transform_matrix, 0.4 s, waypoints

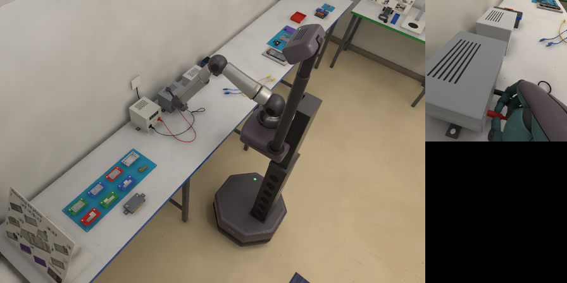R 653 72 40, 45 11 -89, -8 -98 -17, 1, tips 16 36 106, 18 58 109, 7 45 63, -10 43 56, -22 42 51. Base. Camera -284 1195 1612, 30 -53 -79, -81 -58 8
matrix: 0.890 -0.085 0.449 0.653 -0.151 -0.982 0.113 0.072 0.431 -0.169 -0.886 0.040; gripper: 0.001; thumb: 0.016 0.036 0.106; index: 0.018 0.058 0.109; middle: 0.007 0.045 0.063; ring: -0.010 0.043 0.056; little: -0.022 0.042 0.051
base: 0.000 0.000 0.000

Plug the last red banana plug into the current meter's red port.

matrix: 0.887 -0.078 0.455 0.652 -0.148 -0.982 0.120 0.073 0.437 -0.174 -0.882 0.039; gripper: 0.012; thumb: 0.017 0.029 0.106; index: 0.017 0.067 0.107; middle: 0.007 0.045 0.070; ring: -0.010 0.042 0.061; little: -0.021 0.040 0.058
